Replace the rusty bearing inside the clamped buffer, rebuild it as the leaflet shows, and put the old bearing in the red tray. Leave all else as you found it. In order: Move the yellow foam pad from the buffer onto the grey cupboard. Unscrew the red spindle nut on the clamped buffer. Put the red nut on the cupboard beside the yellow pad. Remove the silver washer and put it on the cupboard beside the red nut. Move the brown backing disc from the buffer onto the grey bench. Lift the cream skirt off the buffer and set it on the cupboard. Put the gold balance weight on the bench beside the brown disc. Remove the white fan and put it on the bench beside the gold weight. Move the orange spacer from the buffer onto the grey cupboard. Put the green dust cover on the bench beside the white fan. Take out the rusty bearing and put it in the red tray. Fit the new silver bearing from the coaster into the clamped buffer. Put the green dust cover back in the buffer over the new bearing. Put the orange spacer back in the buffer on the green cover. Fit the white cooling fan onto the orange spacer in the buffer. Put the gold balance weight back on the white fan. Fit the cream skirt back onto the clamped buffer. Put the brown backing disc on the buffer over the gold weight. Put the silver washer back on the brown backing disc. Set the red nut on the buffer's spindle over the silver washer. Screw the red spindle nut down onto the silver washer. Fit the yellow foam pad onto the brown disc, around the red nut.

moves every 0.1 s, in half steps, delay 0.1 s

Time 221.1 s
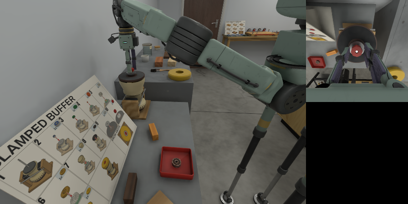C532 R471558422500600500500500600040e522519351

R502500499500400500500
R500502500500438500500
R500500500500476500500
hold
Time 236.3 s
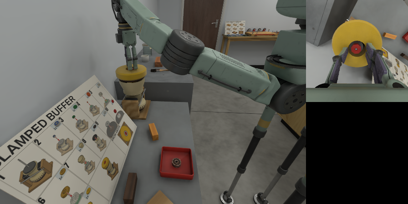C532 R471553421500600500546500411055e519526352

hold
hold
hold
R500506500
R500512500
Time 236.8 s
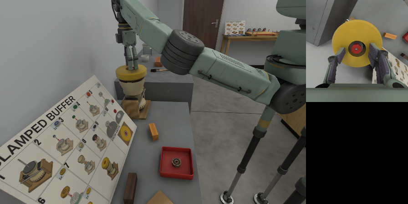C532 R471554421500600500546500411065e519526352

R500512500
R500508500
R498508501
R496508502
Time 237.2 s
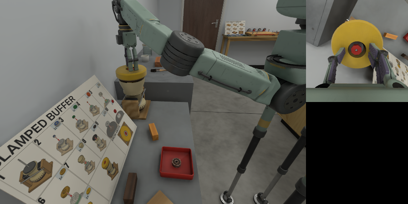C532 R471555421499600500546500411065e519527352

R497508503
R497508503
hold
R496506502500500500504
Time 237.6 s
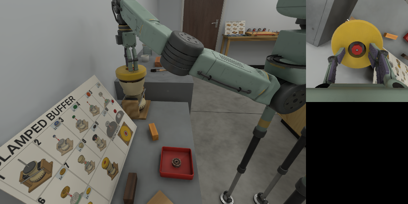C532 R471555422500600500546500411066e518527352

R496498502
R499490503
R501490502
hold
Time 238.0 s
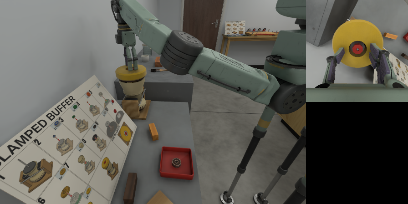C532 R471554422500600500546500411070e519527353

hold
hold
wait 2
R513476499500500500510
R529452497
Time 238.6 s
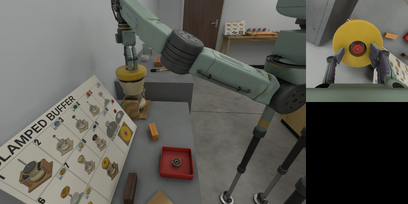C532 R471554422500600500546500411070e519526353

R555440492
R574442491
R589448489
R597458488
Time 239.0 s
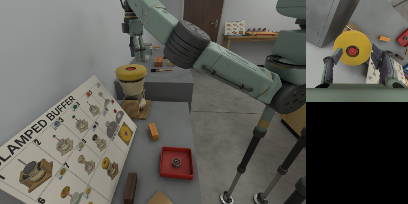C532 R481542421499600500546500411080e522520350

R600470486
R597482488e519478462
R580490490
R558496493
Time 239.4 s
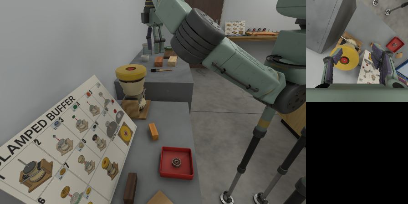C532 R503535418499600500546500411080e526515341

R531500496
hold
hold
R500500500
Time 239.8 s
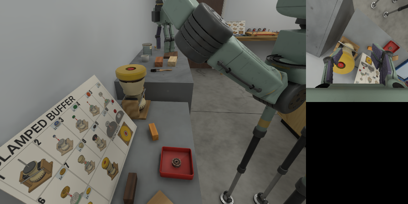C532 R510535417499600500546500411080e527514338

hold
hold
hold
hold
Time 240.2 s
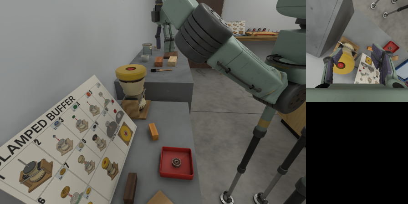C532 R510535417500600499546500411080e527514338

hold
hold
hold
hold
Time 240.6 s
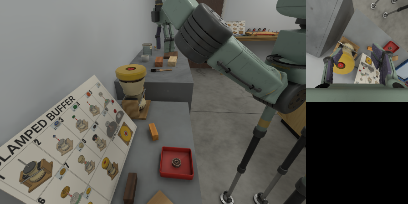C532 R510535417500600499546500411080e527514338

done
